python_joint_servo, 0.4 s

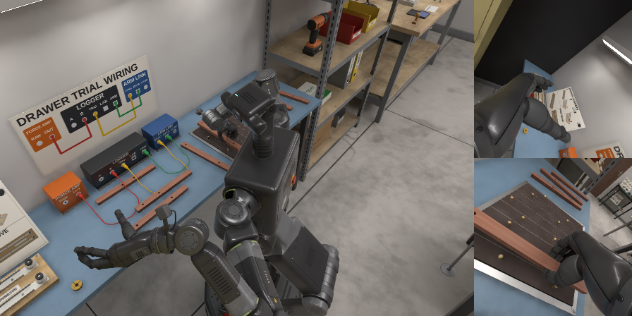R joints 87 70 -105 127 65 -111 169, 310 -392 876, 6 -3 -100, -33 -94 1, 22, tips 16 28 124, 21 65 126, 4 64 125, -13 63 122, -28 61 110. L joints 101 132 -43 142 -100 62 -48, 257 456 1308, 96 -23 -14, -22 -97 9, 96, tips 15 12 123, 21 -106 124, 4 -106 125, -13 -107 122, -28 -104 102. Torso joints 287. Base. Camera -199 741 1994, 26 -65 -71, -93 -37 0
right.servo_j([1.523, 1.218, -1.832, 2.217, 1.141, -1.943, 2.950])
right.gripper.move(0.022)
right.move_thumb(0.016, 0.028, 0.124)
right.move_index(0.021, 0.065, 0.126)
right.move_middle(0.004, 0.064, 0.125)
right.move_ring(-0.013, 0.063, 0.122)
right.move_little(-0.028, 0.061, 0.110)
left.servo_j([1.758, 2.302, -0.754, 2.487, -1.746, 1.079, -0.838])
left.gripper.move(0.096)
left.move_thumb(0.015, 0.012, 0.123)
left.move_index(0.021, -0.106, 0.124)
left.move_middle(0.004, -0.106, 0.125)
left.move_ring(-0.013, -0.107, 0.122)
left.move_little(-0.028, -0.104, 0.102)
torso.move(0.287)
base.move(0.000, 0.000, 0.000)

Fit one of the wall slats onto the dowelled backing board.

right.servo_j([1.522, 1.524, -1.830, 2.247, 0.952, -1.845, 2.668])
right.gripper.move(0.007)
right.move_thumb(0.016, 0.049, 0.118)
right.move_index(0.020, 0.051, 0.122)
right.move_middle(0.005, 0.060, 0.123)
right.move_ring(-0.012, 0.059, 0.120)
right.move_little(-0.028, 0.062, 0.110)
left.servo_j([1.757, 2.301, -0.756, 2.487, -1.748, 1.078, -0.838])
